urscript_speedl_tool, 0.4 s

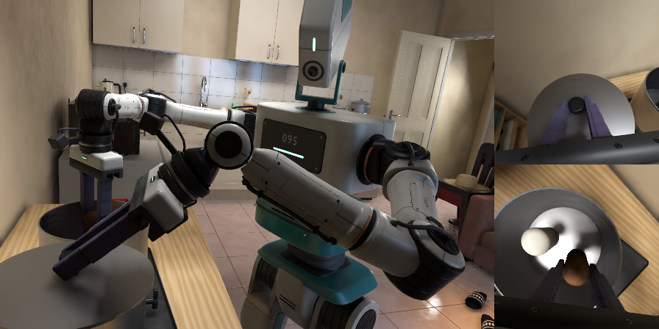R -297 360 754, 0 100 0, -79 0 62, 49. L -207 267 443, -75 64 -15, -20 0 98, 31. Base. Camera 585, 3 25 97, 99 -10 0

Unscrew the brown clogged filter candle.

speedl(in_tool([0.000, 0.000, 0.000, 0.00, -0.01, -0.04]), a=5) # right
rq_move(128) # right
speedl(in_tool([0.000, 0.000, 0.000, 0.00, 0.00, 0.00]), a=5) # left
rq_move(254) # left
set_base([0.000, 0.000, 0.000])
